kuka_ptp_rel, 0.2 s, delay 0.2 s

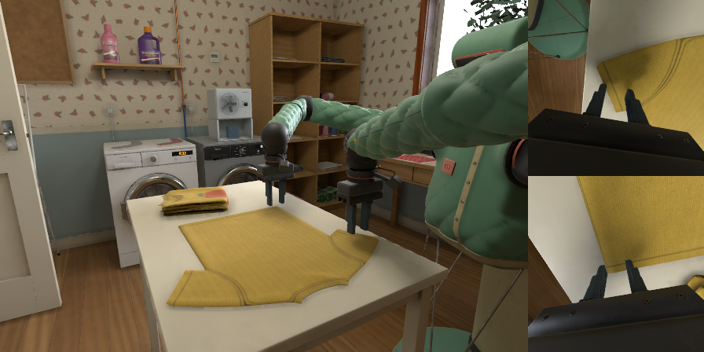R joints 106 44 -105 118 -82 81 -42, 665 -134 33, 0 0 -100, 92 40 0, 34. L joints 114 43 -110 140 99 -75 26, 483 101 33, 0 0 -100, 91 40 0, 34. Torso joints 459. Camera 767 789 343, -7 -97 -24, -100 7 -2

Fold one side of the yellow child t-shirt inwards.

R: PTP_REL {A1 -0.04, A2 0.02, A3 -0.01, A4 0.01, A5 -0.05, A6 -0.02, A7 -0.01}
L: PTP_REL {A1 -0.05, A2 0.13, A3 -0.05, A4 -0.03, A5 -0.08, A6 -0.03, A7 -0.14}
